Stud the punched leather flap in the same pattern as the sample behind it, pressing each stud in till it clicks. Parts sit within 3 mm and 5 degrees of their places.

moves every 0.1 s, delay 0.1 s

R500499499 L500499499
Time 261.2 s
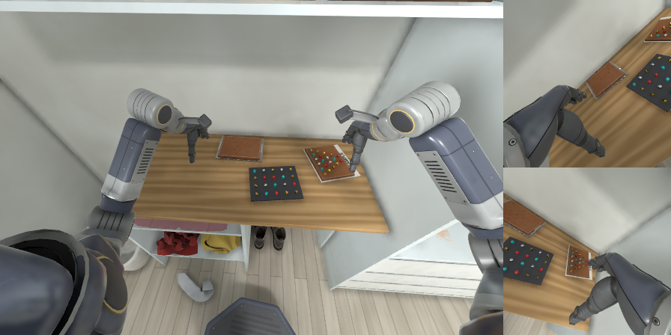C549 R570593344500600500521500598096t515488623i521606624m504606625r487607622l472604602e611584270 L458606366500600500479500402096t515512623i521394624m504394625r487393622l472396602e415608298

R499498495
R498496488
R496493480
R495491474e506496494
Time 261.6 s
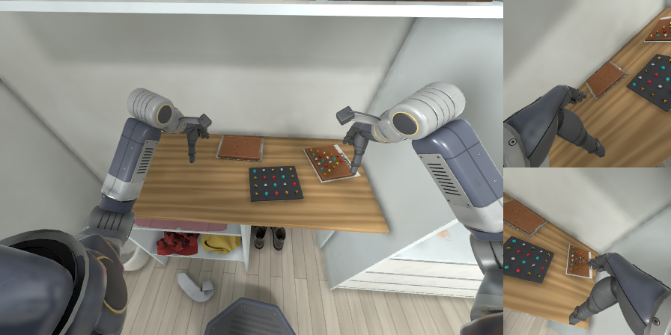C549 R569591339500600500521500598096t515488623i521606624m504606625r487607622l472604602e611584269 L458605366500600500479500402096t515512623i521394624m504394625r487393622l472396602e415608298

R494488467500499500500e514483488
R492486460e521470482
R491485457e522463479
R491486458e519459478
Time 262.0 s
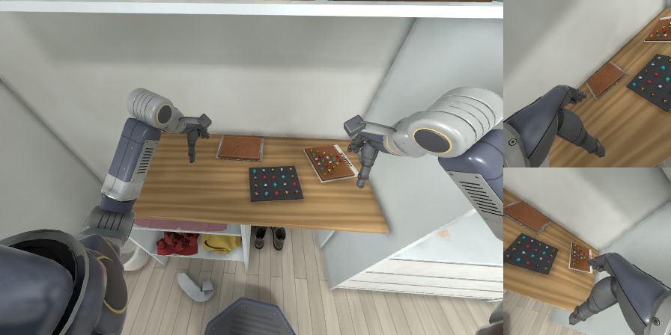C549 R565586323500600501520499598096t515488623i521606624m504606625r487607622l472604602e619573262 L458605366500600500479500402096t515512623i521394624m504394625r487393622l472396602e415608298

R492487463e515463479
R494489469499499500500e511471481
R495492477e508478485
R496494484e504484489 L500500499e501499500
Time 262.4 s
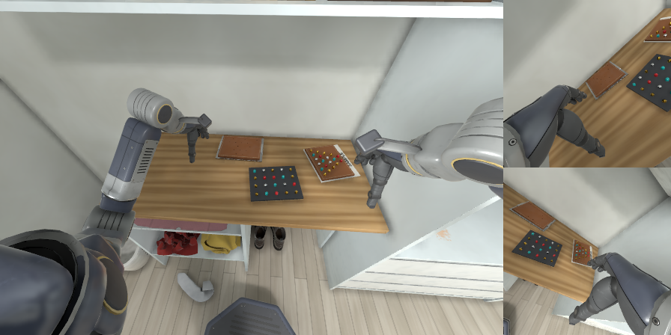C549 R563582310501600500520499598096t515488623i521606624m504606625r487607622l472604602e624559254 L458606366500600500479500402096t515512623i521394624m504394625r487393622l472396602e415608298

R498496490e502491493 Le500501501
hold
hold
hold
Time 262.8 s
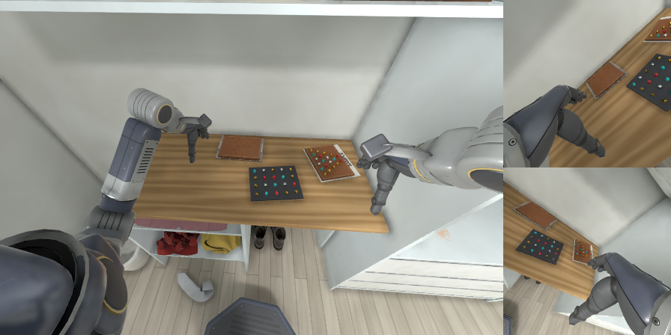C549 R562580308500600500519500598096t515488623i521606624m504606625r487607622l472604602e625556252 L458605366500600500479500402096t515512623i521394624m504394625r487393622l472396602e415607298

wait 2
R499499498
L499499498
R499499498
L500499498
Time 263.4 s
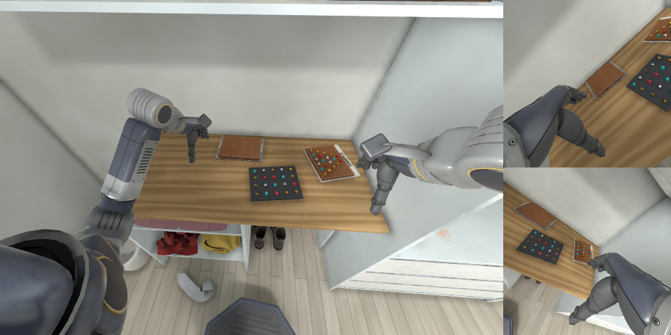C549 R562580307500600500519500598096t515488623i521606624m504606625r487607622l472604602e624556252 L458605366500600500479500402096t515512623i521394624m504394625r487393622l472396602e415608298

hold
hold
B501500498
B509499489
B521498473
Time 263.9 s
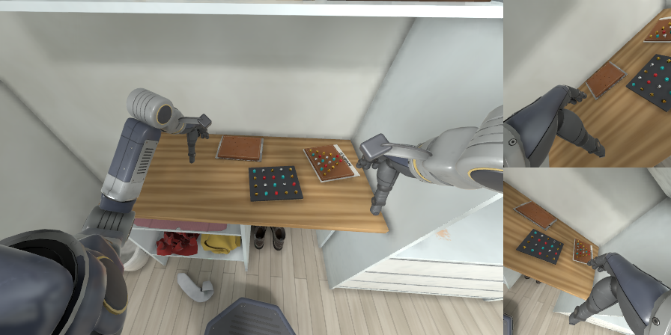C549 R562580307500600500519500598096t515488623i521606624m504606625r487607622l472604602e624556253 L458605366500600500479500402096t515512623i521394624m504394625r487393622l472396602e415608298

R502501502500500501500 B533497458
B540496450
B542495448
R501500500 B537496454
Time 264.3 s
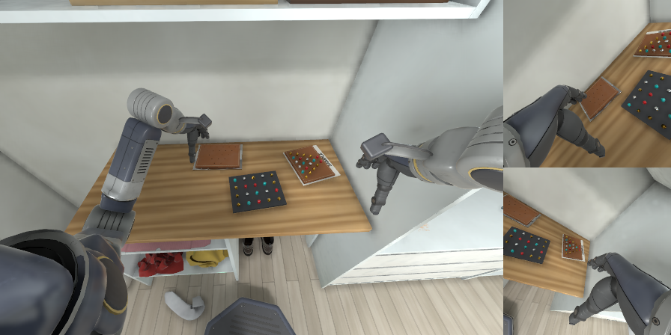C549 R562580308500600500519500598096t515488623i521606624m504606625r487607622l472604602e624557252 L458605366500600500479500402096t515512623i521394624m504394625r487393622l472396602e413608294

B526497466
B512499483
hold
hold
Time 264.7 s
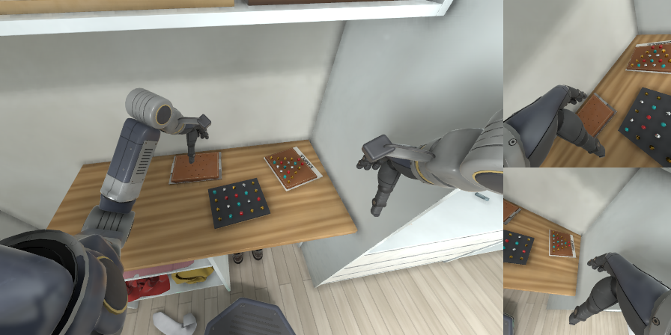C549 R561580306499600500519500598096t515488623i521606624m504606625r487607622l472604602e623556250 L457605364499600499479499402096t515512623i521394624m504394625r487393622l472396602e414607296

hold
hold
hold
hold
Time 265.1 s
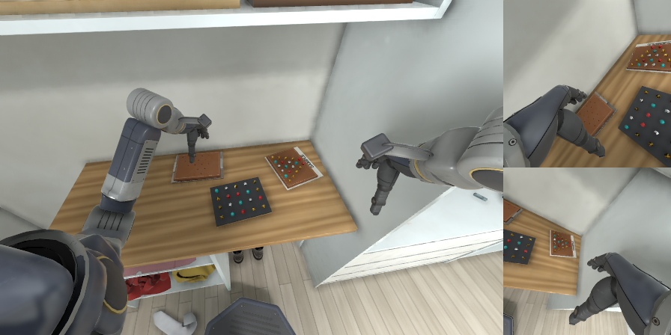C549 R562580308500600500519500598096t515488623i521606624m504606625r487607622l472604602e625557252 L458605366500600500479500402096t515512623i521394624m504394625r487393622l472396602e415608298

hold
hold
hold
hold
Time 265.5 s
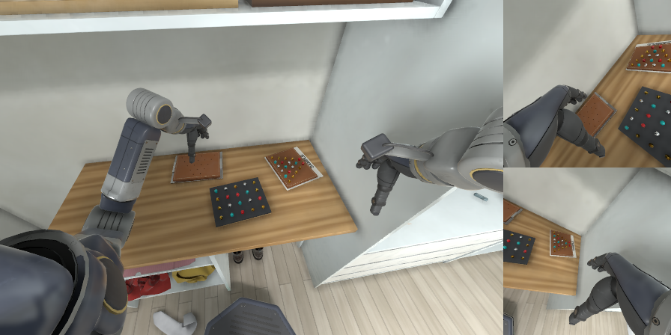C549 R562580307500600500519500598096t515488623i521606624m504606625r487607622l472604602e625557252 L458605366500600500479500402096t515512623i521394624m504394625r487393622l472396602e415608298

R500503500e500504501 L500503500e500503501
R500510500e500511501 L500510500e500510501
R500518499e500518500 L500517499e500517500
R500523498e500522500 L500523498e501522498
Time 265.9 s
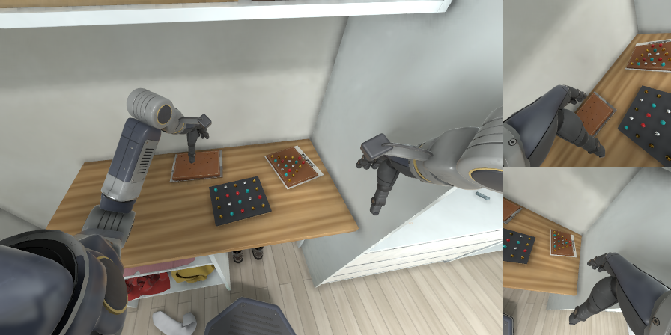C549 R562581307500600500519500598096t515488623i521606624m504606625r487607622l472604602e625557252 L458606366500600500479500402096t515512623i521394624m504394625r487393622l472396602e415608298

R500524498e500523500 L500524499e501523498
R499522499e500522500 L500522499e501522499
R499519499e500520501 L499519499e500520501
R500514499e499517502 L499514499e499517504
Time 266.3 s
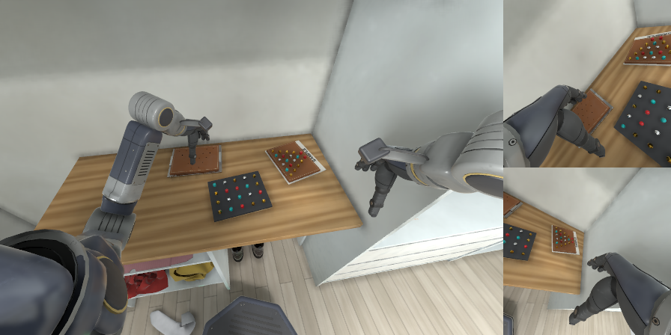C549 R562582307500600500519500598096t515488623i521606624m504606625r487607622l472604602e625558251 L458607366500600500479500402096t515512623i521394624m504394625r487393622l472396602e415609297

R500506499 Le499509504
L500500499
hold
hold
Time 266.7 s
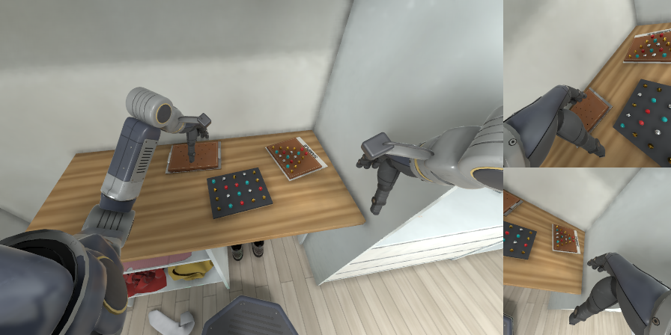C549 R562580307500600500519500598096t515488623i521606624m504606625r487607622l472604602e625557252 L458605366500600500479500402096t515512623i521394624m504394625r487393622l472396602e415607298

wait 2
L500500499i499500500m500505500r500501500
Li497500500m500529496r500518501l500505503
Li496500500m501553477r500547490l503533506
Li496500500m502551460r502562461l507560489
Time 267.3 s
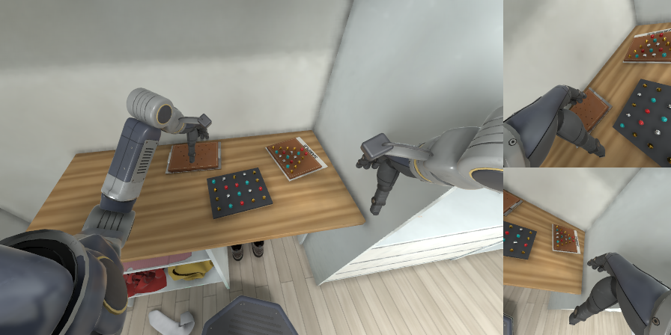C549 R562580307500600500519500598096t515488623i521606624m504606625r487607622l472604602e625557252 L458605366500600500479500402096t515512623i520394624m504405625r487399622l472397603e415608298

Li497500500m502529456r503542450l507556459
Lm501510473r501516459l502527455
Lm500501490r501502482
Lm500501497l501499493
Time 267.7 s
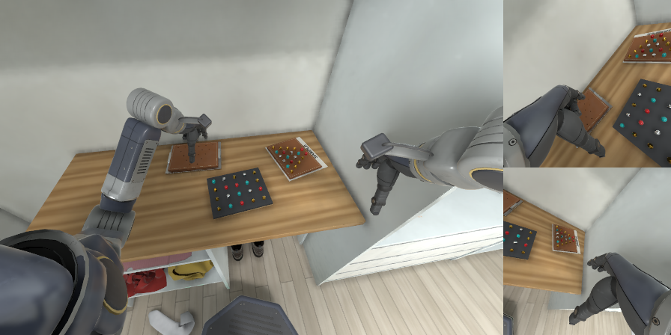C549 R562580307500600500519500598096t515488623i521606624m504606625r487607622l472604602e625557252 L458605366500600500479500402072t515512623i516395624m506456577r490459573l479463570e415608298

Lt500497501i500503501r500500498l501500496
L501501497t500489501i500511501
L501503495t500489501i500512501
L502504493t500489500i500511496r500500499
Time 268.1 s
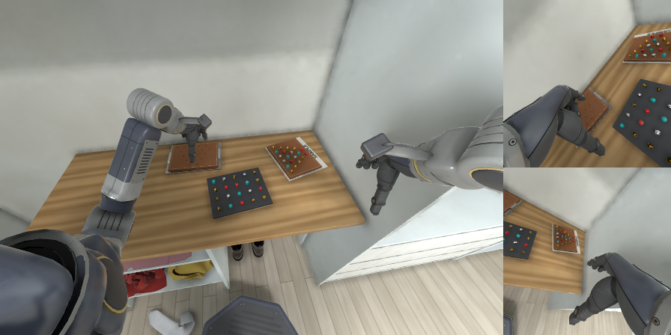C549 R562580307500600500519500598096t515488623i521606624m504606625r487607622l472604602e625557252 L458605366500600500479500402064t515508624i515401626m506457575r490460567l479461560e415608298

L502505492t500491496i500510489
L502506491t500489489i501512483
L503507490t501488483i501511486
L504508489t501490486i501510493
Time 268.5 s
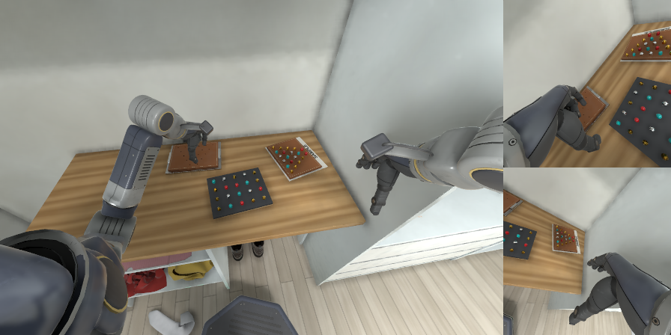C549 R562580307500600500519500598096t515488623i521606624m504606625r487607622l472604602e625557252 L459608362500600500479500402036t516490617i516421611m506457574r490460566l479461560e416611295

L504509488t501488492i501510498
L504510488500501500500t500490498i500505500
L505512487t501490499i501505500
L505513485t499499500
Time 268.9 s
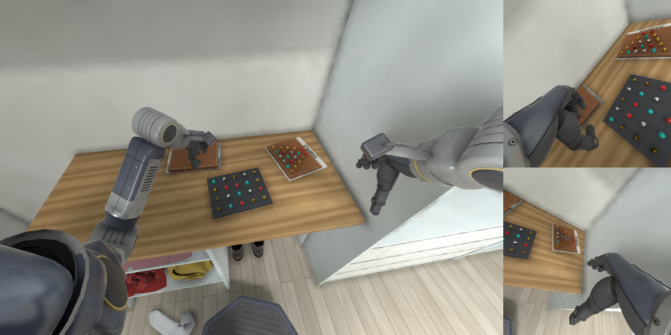C549 R562580307500600500519500598096t515488623i521606624m504606625r487607622l472604602e625557252 L461613357500600500478500402018t517477607i517431607m506457574r490460566l479461560e417616289

L505513484t500493497i502512495m500500498r500499498l500500498
L505513485t500501500i500502500m500499500r500499500l501500500
L506514485t501498500r500500501
L506515484t501493498i501505499m500500499r500501500l501500500
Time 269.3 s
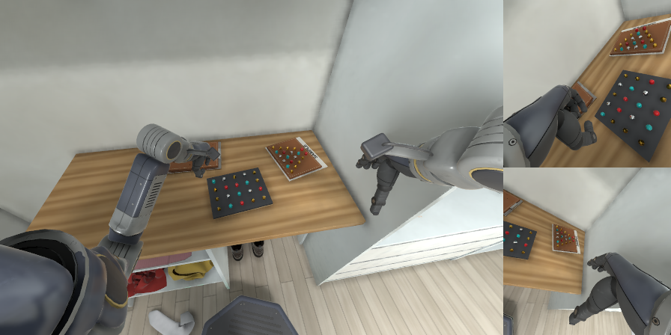C549 R562580307500600500519500598096t515488623i521606624m504606625r487607622l472604602e625557252 L463619351500600500478500402010t517472606i518437606m506456574r490459565l479461559e421622282

L505515485t500499501i499498501m500500501r500500501l500500501
L504515485i499497501m500500501e507511480
L504515485500501500500m500500501e509510478
L505515486e513511477
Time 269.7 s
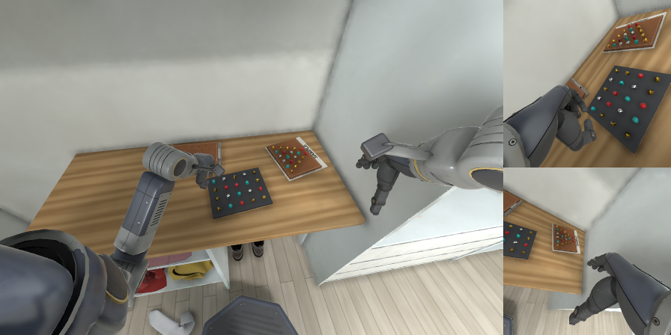C549 R562580308500600500519500598096t515488623i521606624m504606625r487607622l472604602e624557252 L465625345500600500478500403009t517470606i518436607m506456574r490460566l479461560e423626275

L505515487r500500499l500500499
L504514488
L503514489
L503513490
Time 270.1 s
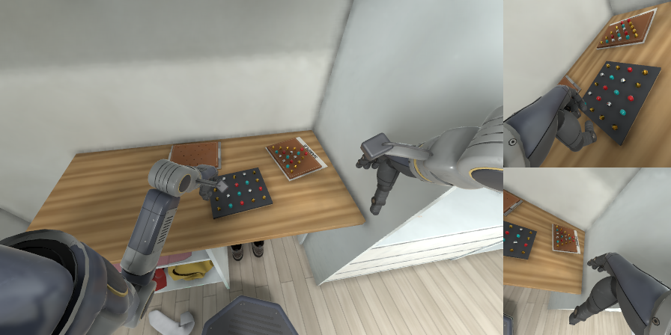C549 R562580308500600500519500598096t515488623i521606624m504606625r487607622l472604602e624557252 L467632339500600500477500403011t517471607i517434608m506456574r490460566l479461560e430631264

L503512492
L501512493
L501511494
L501509495
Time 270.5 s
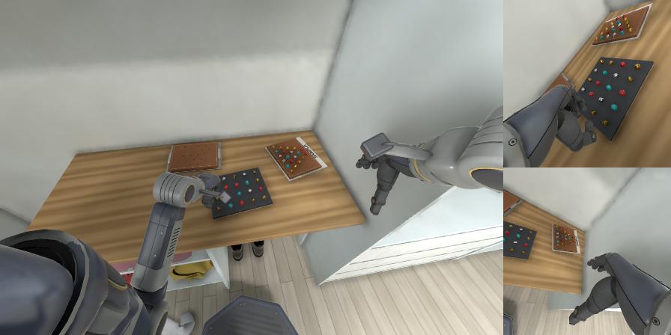C549 R562580308500600500519500598096t515488623i521606624m504606625r487607622l472604602e624557252 L469638336500600500477500403011t517471607i517434608m506456574r490460566l479461559e440634254

L501508496
L500508497
L500507498
L499505498
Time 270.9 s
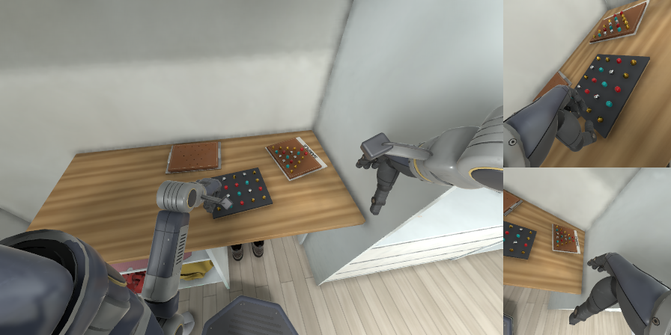C549 R562580308500600500519500598096t515488623i521606624m504606625r487607622l472604602e624557252 L469642334500600500477500403011t517471607i517434608m506456574r490460566l479461559e451634247

L499503499
hold
hold
hold
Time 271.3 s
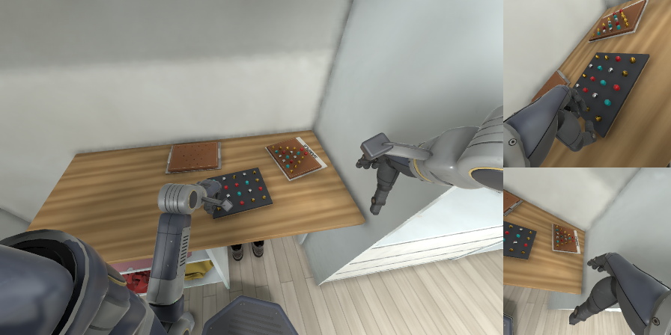C549 R562580308500600500519500598096t515488623i521606624m504606625r487607622l472604602e624557252 L469643334500600500477500403011t517471607i517434608m506456574r490460566l479461559e453634246

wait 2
L503507497
L506514496e532495484
L504516497e530494484
L501515498t500496499i500504500
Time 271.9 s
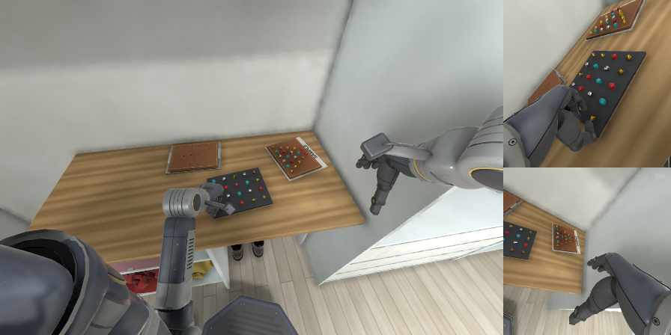C549 R562580308500600500519500598096t515488623i521606624m504606625r487607622l472604602e624557252 L471648334500600500477500403011t517471607i517434608m506456574r490460566l479461559e462632241

L499512499t501495499i501505500
L499508500i501505500
Lt500498500i500505500
Li500504500
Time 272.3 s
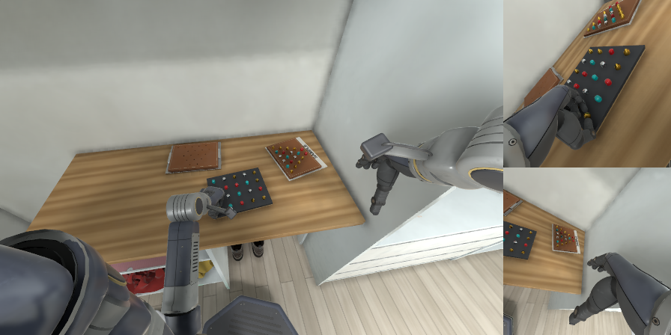C549 R562580308500600500519500598096t515488623i521606624m504606625r487607622l472604602e624557252 L471652334500600500477500403003t518467606i518440607m506457574r490460566l479461559e465631238

Lt500502501i501504501
Lt500500499i500501499
L499497498t501495497i501504497m500500497r500500498l500500498
L499492499t501490495i501507496r500500497l501500497
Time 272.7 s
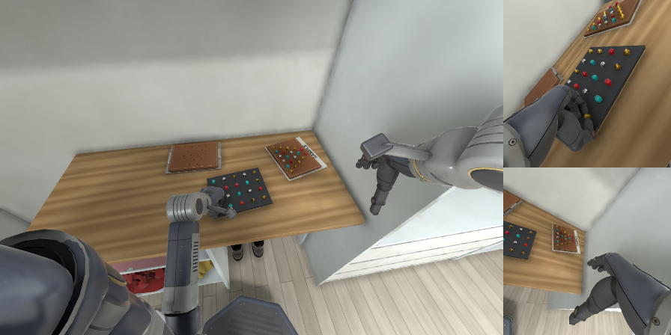C549 R562580308500600500519500598096t515488623i521606624m504606625r487607622l472604602e624557252 L471652334500600500477500403003t517468606i519442607m506457574r490460566l479461559e465631238

L497485503500499500500i501508496m500500497r500500497
L494481506500497500500t501490496i501510496m500500497r500500497l501499497
L489480512500495500500m500500497r500500497
L485481517500492500500i502510495m500500497r500500497l500500498e432501540
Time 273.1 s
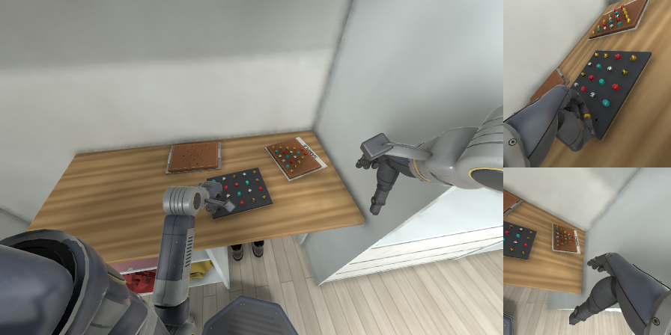C549 R562580308499600500519500598096t515488623i521606624m504606625r487607622l472604602e624557252 L469644337499600500481500402001t518466606i518443608m506456569r490460561l479460555e448634248

L480483525500489500500m500500497r500500497l500500498e438492545
L475482534500486499500t501489495m500500497l500499498e448485549
L470483540500483499500e461481548
L469486542501482500500m500500497r500499498l500499498e474481543
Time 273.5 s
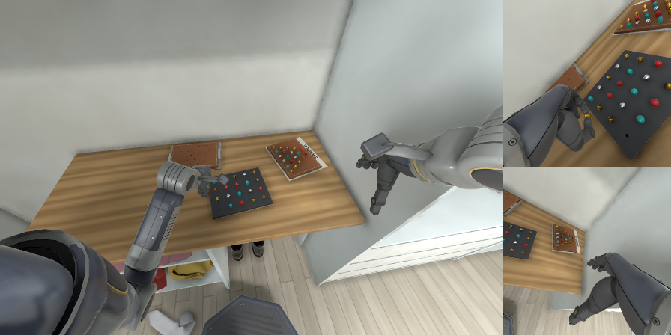C549 R562580308500600500519500598096t515488623i521606624m504606625r487607622l472604602e625557252 L460637349500600499499499400001t517466606i518443608m506456566r490460558l479460553e430631264

L469489543501481500500e482481539
L468491543501481500500
L467493543501482500500m500499499r500499499l500499499
L467496543501482500500
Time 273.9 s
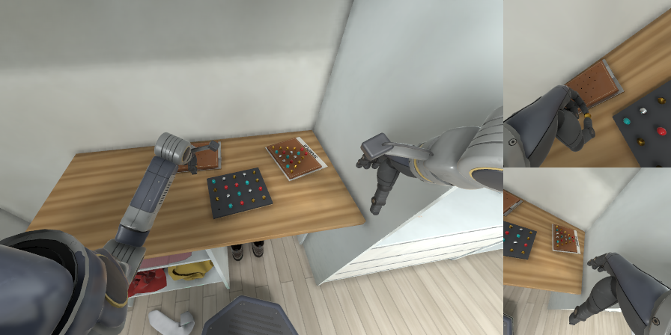C549 R562580307500600500519500598096t515488623i521606624m504606625r487607622l472604602e625557252 L446633369500600500527500404001t517466606i518443608m506456563r490459557l478459551e421622282

L468498543501481500500
L468500543501481501500t502490495r499498499
L467502542500482501500e501474531
L467505542501482501500e503472531
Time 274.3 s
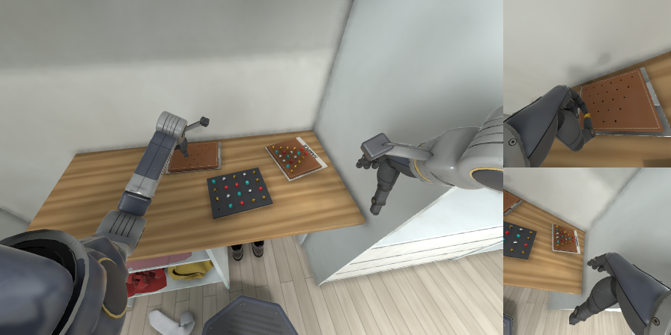C549 R562580307500600500519500598096t515488623i521606624m504606625r487607622l472604602e625557252 L431633391500600499556499417002t518466606i518443608m506455563r490457556l478458551e420609300

L468508541501482501500
L470512538501483501500
L474515532501486501500
L480518525501489501500
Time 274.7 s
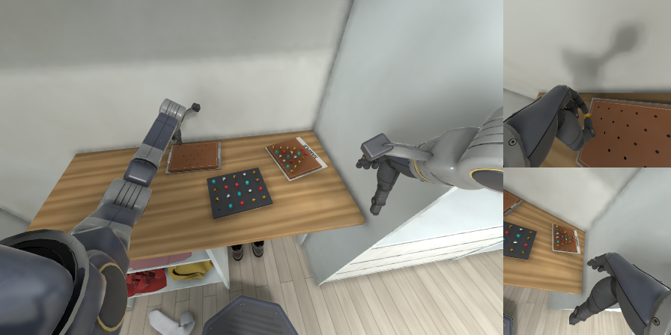C549 R562580307500600500519500598096t515488623i521606624m504606625r487607622l472604602e625557252 L419637409500600500575499434002t518466606i518443608m506455563r490457555l478458550e426596313

L486519516501492501500
L492517507
L496512501500499501500
L498506499
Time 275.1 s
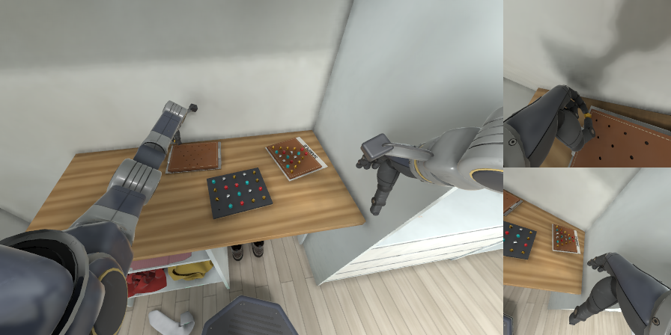C549 R562580307500600500519500598096t515488623i521606624m504606625r487607622l472604602e625557251 L415644414500600500580500440002t518466606i518443608m506455563r490457555l478458550e432590318

hold
hold
hold
hold
L501502497
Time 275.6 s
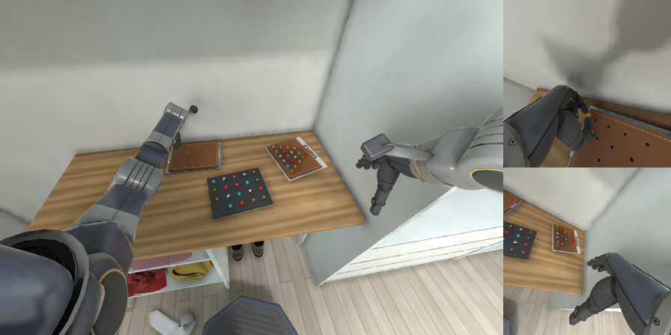C549 R562580307500600500519500598096t515488623i521606624m504606625r487607622l472604602e625557252 L415645414500600500580500440002t518466606i518443608m506455563r490457555l478458550e432590319

L503506496
L502508497
L501507498
L500505498
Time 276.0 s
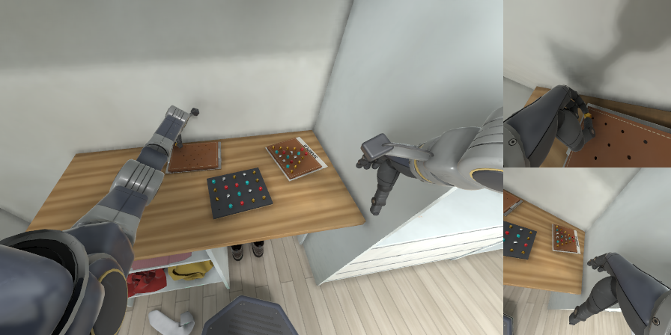C549 R562580307500600500519500598096t515488623i521606624m504606625r487607622l472604602e625557252 L415648414500600500580500440002t518466606i518443608m506455563r490457555l478458550e432591318

L500505498
L500504499
L500503499
hold
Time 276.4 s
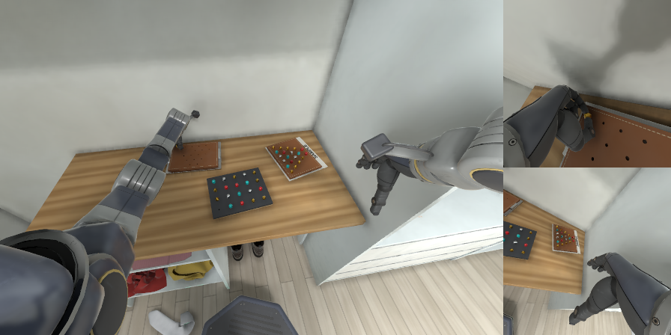C549 R562580307500600500519500598096t515488623i521606624m504606625r487607622l472604602e625557252 L415650414500600500580500440002t518466606i518443608m506455563r490457555l478458550e433591318

L500500498
hold
hold
Lt501492497i502508496
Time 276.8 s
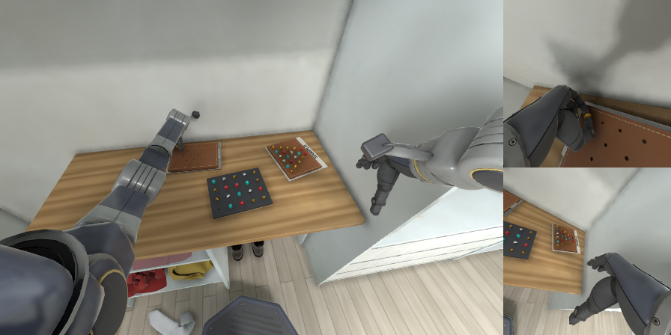C549 R562580307500600500519500598096t515488623i521606624m504606625r487607622l472604602e625557252 L415651413500600500580500440002t518466606i518443608m506455563r490457555l478458550e433591318

Lt500497499i500503499
Lt500501500i500499500
Lt500502500i499498500
Lt500502500i500498500
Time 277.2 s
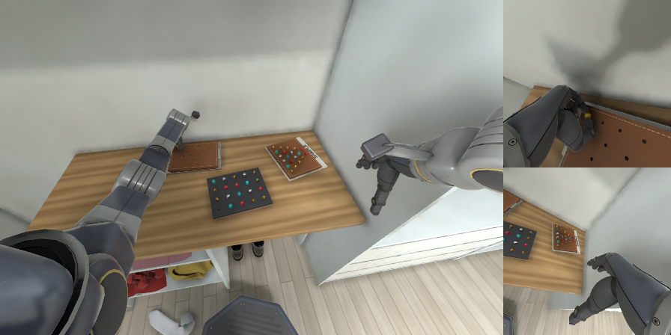C549 R562580307500600500519500598096t515488623i521606624m504606625r487607622l472604602e625557252 L415651413500600500580500440003t518467606i518442608m506455563r490457555l478458550e433591318

hold
L500498499
L500494499i500499500m500500501
L501490498t499496500i500505500m500501512r500503511l501503509
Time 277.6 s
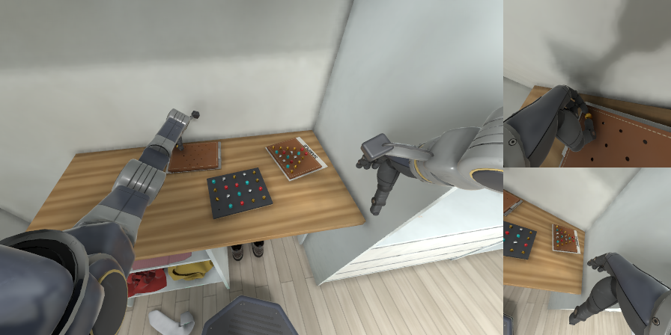C549 R562580307500600500519500598096t515488623i521606624m504606625r487607622l472604602e625557252 L415650414500600500580500440006t518468606i518440608m506455563r490457555l478458550e433591318

L501490497t499495500m500501511
L501492498i501506500
Lt500497500i501506499
hold
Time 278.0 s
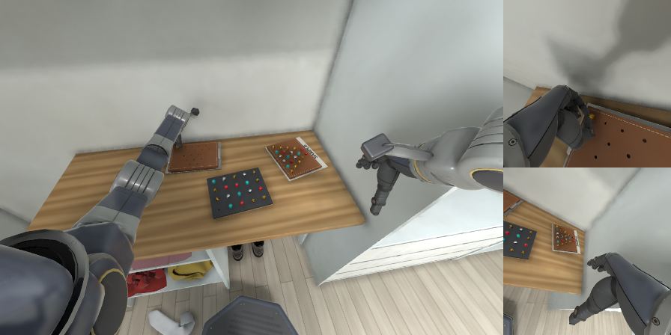C549 R562580307500600500519500598096t515488623i521606624m504606625r487607622l472604602e625557252 L416647413500600500580500440000t517464607i519447608m506457574r490460566l479461559e432591318

L500500498t500498500
L500500498t500497500
L499502498t500496500
L500503498t500495500
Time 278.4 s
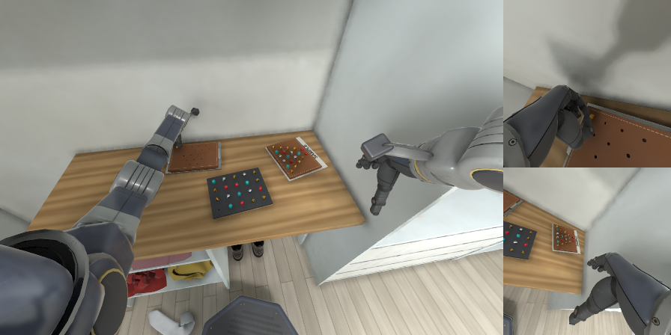C549 R562580307500600500519500598096t515488623i521606624m504606625r487607622l472604602e625557252 L416647413500600500580500440000t517461607i519449608m506456574r490460566l479461559e432591318

L500506498t500498499i500502499r500500499
L500511496t501496497i501505498m500500498r500500498l500500499
L499516495500500499500l500500498
L499521495r500500498
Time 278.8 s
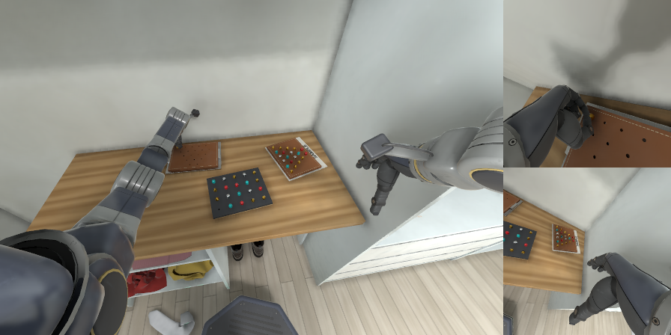C549 R562580308500600500519500598096t515488623i521606624m504606625r487607622l472604602e624557252 L415648414499600501580501440000t517461606i520449606m507456573r490460565l478461559e432592318

L499525494
L499529493t501495499
L499529492
hold
